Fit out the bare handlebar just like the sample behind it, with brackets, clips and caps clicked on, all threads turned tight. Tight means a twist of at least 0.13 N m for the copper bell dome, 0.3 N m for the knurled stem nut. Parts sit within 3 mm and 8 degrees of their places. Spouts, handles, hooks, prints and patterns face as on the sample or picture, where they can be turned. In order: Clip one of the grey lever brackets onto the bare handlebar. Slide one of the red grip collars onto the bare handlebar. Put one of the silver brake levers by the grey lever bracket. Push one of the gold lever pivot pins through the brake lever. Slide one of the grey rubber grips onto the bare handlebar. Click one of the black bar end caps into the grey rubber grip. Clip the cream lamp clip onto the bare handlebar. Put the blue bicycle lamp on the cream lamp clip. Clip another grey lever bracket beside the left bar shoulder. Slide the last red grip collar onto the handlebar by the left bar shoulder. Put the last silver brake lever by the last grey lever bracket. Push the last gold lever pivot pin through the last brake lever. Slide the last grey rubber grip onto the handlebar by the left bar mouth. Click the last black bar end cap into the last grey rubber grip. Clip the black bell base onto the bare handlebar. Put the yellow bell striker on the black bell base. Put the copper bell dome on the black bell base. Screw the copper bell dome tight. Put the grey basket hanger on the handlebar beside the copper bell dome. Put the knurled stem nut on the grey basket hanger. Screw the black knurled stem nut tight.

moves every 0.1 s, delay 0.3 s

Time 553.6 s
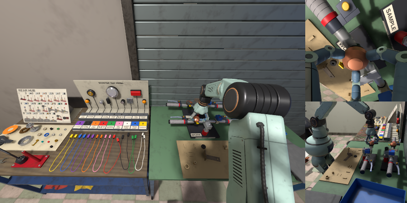C539 R581649382500600500594500535044t500469635i525514632m475515632e564545307

R499500499500552500500t500511495i483492491
R499500499500552500500
R499500499500552500500
R499500500500552500500
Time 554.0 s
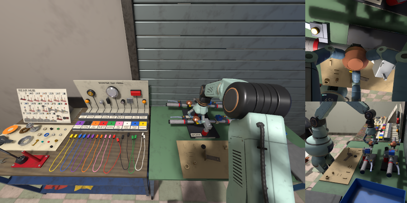C539 R581649382501600501591500458044t500469635i525514632m475515632e563545307

R499500500500551500500
R499499500500548500500
R499499500500530500500
R499500500500511500500
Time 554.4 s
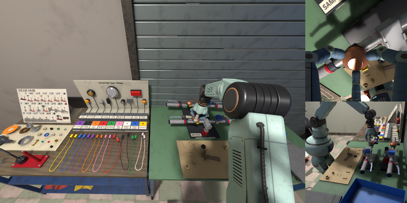C539 R581649382501600500543500410044t500469635i525514632m475515632e563545307

hold
hold
R500498500t500506498i491496496m509495496
R500496500500497500500t500499500i499500500m501500500
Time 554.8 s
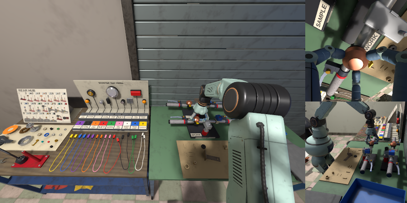C539 R580649382501600500499500400044t500469635i525514632m475515632e563545307

R500494500500479500500t500498503i502501500m498501500
R500495500500459500500t500495505i504502502m496502503
R500498500500449501500t500498503
R501500501500448501500t500499499i505503504m496502504
R501500500500447500500i503502503
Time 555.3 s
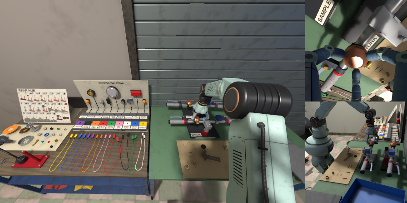C539 R581647382501600500521500402045t500467637i525515632m474515632e563545307

R500500500500448500500t500500498
R500500500500448500500m499501501
R500500500500448500500
R500500500500448501500t500499500
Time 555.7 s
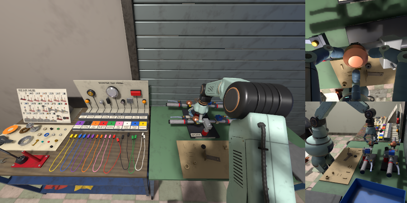C539 R581647382501600500583500445054t500465637i531518636m470517636e563544306

R500500501500448501500
R501500501500447500500
R500500500500448500500
R499500500500448500500
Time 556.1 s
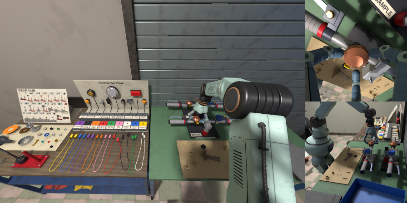C539 R581647382500600500598500519055t500465637i531518637m469518637e563544306

R500500500500448500500
R500500500500448500500
R500500500500449501500
R500500500500448501500
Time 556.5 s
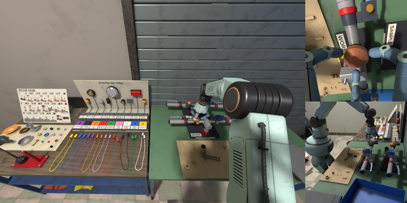C539 R581647382500600501556499583055t500464637i531518637m469518637e563544307

R500501500500448500500
R499501500500448500500
R499500500500448500500
R500500500500447500500
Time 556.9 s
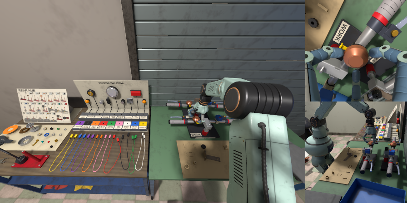C539 R581647382499600501481499598055t500464637i531518637m469518637e564544307

R500500500500448500500
R500500500500448500500
R500500500500449500500
R500500499500448500500
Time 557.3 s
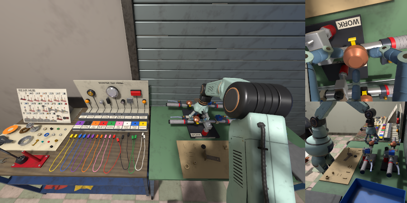C539 R580647382499600500417499556055t500464637i531518637m469518637e563545307

R500500499500448500500
R500500500500448500500
R500500500500448500500
R500500500500448501500
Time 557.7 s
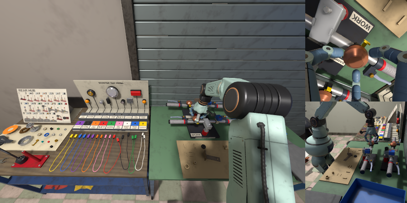C539 R580647382500600500402500482055t500464637i531518637m469518637e563545307

R500500500500452501500
R500500499500470500500
hold
R500500500
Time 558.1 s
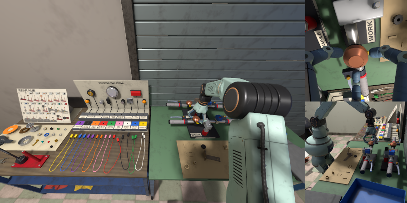C539 R580647382500600500442499418055t500464637i531518637m469518637e563545307

hold
R500500500500500500500
R500500500
R500501500t500505496i496497496m504498496
R500502500
R500503500i496498497m504498496
R500504500i496498499m503498498
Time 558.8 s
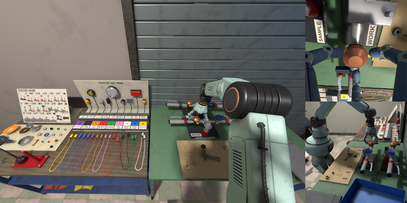C539 R580647382500600500458500409055t500464637i531518637m469518637e563545307

R500504500500512500500i495497499m503498499
R500502500500532500500t500496504i495497500m504497500
R500501500500547500500t500500501i497498498m503498498
R500501501500552500500t500503500i496498497m504497497
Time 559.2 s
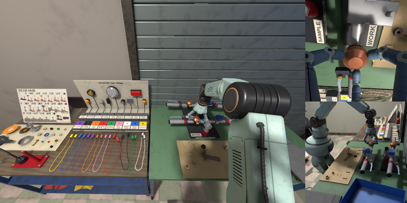C539 R580648382500600500458500409045t500469633i526515633m474516633e563545307

R500501501500553500500i496499498m504497498
R501501501500552499500
R501501500500552499500
R500501500500551500500
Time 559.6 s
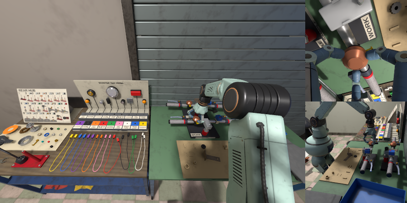C539 R580649382500600500419500441044t500467635i525513633m475515633e563545307

R501501500499551500500
R501501500499552500500
R501501500500552500500
R501501500500551500500
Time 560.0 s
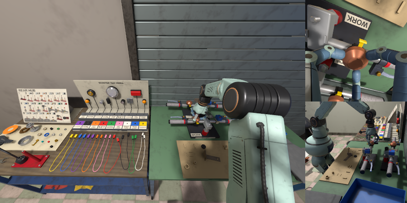C539 R580649382500600500403500525044t500468634i525514632m475515632e563545307

R501501500500552500500m503496499
R501501500500552500500i496498499
R501501499499552500500
R501501499499552500500
